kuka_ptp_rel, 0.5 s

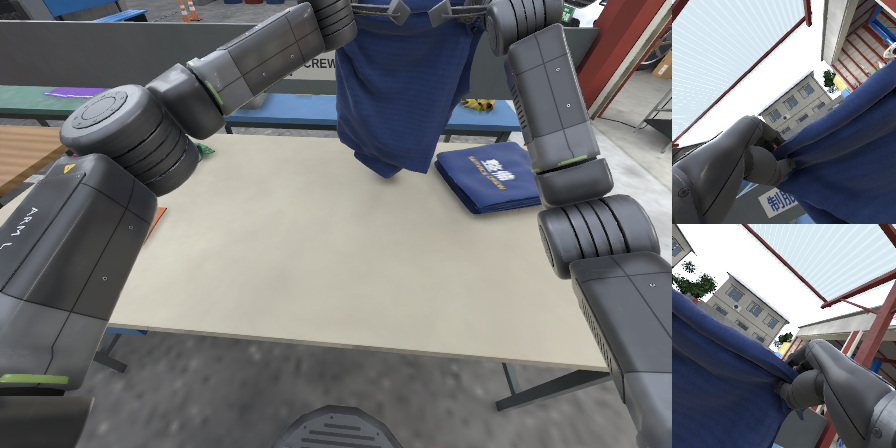R joints 81 15 -31 66 7 -46 29, 784 -188 1252, 82 0 -58, 58 0 82, 1, tips 17 41 123, 22 59 126, 0 55 126, -12 50 122, -28 50 110. L joints 103 9 -78 54 12 -47 70, 790 42 1252, 82 0 -58, -58 0 -82, 1, tips 17 -39 124, 22 -58 127, 1 -53 126, -12 -45 120, -28 -49 109. Torso joints 266. Base. Head 5 44. Camera 108 6 1355, 67 6 -74, 9 -100 -1

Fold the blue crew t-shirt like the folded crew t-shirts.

R: PTP_REL {A1 -8.70, A2 4.78, A3 -0.75, A4 14.78, A5 0.05, A6 -8.03, A7 3.35}
R: GRIP(0.0)
L: PTP_REL {A1 -3.68, A2 6.71, A3 -1.99, A4 17.05, A5 -0.08, A6 -10.10, A7 3.67}
L: GRIP(0.0)
